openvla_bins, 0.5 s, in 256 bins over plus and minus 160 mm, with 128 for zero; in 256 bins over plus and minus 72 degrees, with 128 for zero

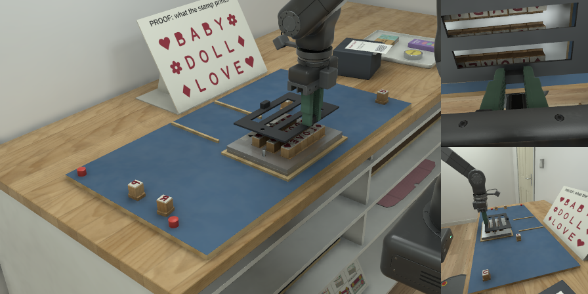R 189 -63 1158, 4 87 49, 67 -39 63, 21. Camera 604, -4 -87 -48

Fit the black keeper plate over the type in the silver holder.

129 141 109 128 128 128 0
